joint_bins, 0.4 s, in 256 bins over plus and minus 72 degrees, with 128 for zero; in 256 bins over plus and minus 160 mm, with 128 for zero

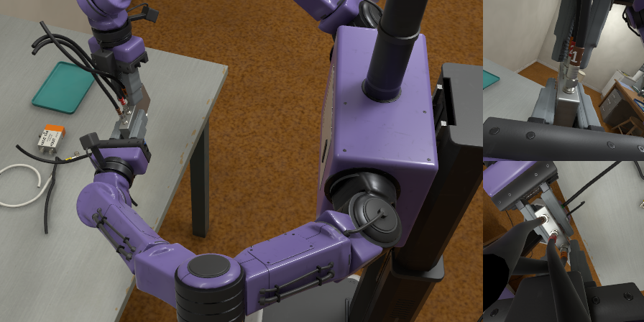R joints 126 15 67 72 -6 -108 20, 509 -17 1154, -16 17 -97, 89 -40 -21, 21. L joints 112 42 51 101 54 -56 84, 500 3 1109, -3 -100 0, -97 3 26, 24. Torso joints 764. Camera 231 833 2049, 4 -63 -78, -99 -11 4

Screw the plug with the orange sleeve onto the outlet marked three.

113 123 144 112 137 100 81 70 128 128 128 128 128 128 128 1 128
